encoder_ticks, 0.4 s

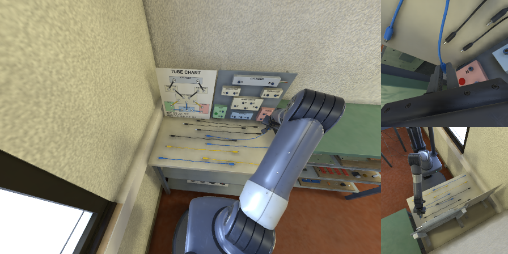R joints 27 52 73 -5 25 9, 626 -296 853, 43 -26 -86, 52 85 0, 11. Torso joints 463. Camera 19 161 1486, 66 7 -75, 11 -99 0
2353,2641,2882,1987,2327,2149,11,463

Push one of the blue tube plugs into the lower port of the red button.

2418,2676,2793,2286,2416,1630,0,463
